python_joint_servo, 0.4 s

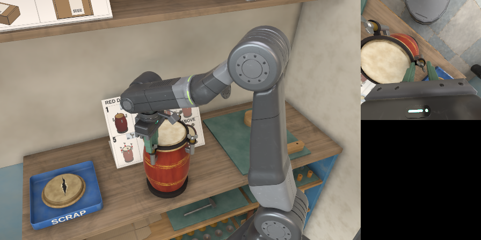R joints -21 24 90 0 67 -3, 491 97 293, -1 -1 -100, -42 91 0, 30. Torso joints 474. Base. Camera -112 510 967, 59 -52 -62, -66 -75 0
arm.servo_j([-0.369, 0.417, 1.570, -0.003, 1.161, -0.061])
arm.gripper.move(0.030)
torso.move(0.474)
base.move(0.000, 0.000, 0.000)

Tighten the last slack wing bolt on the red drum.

arm.servo_j([-0.369, 0.387, 1.535, -0.003, 1.225, -0.058])
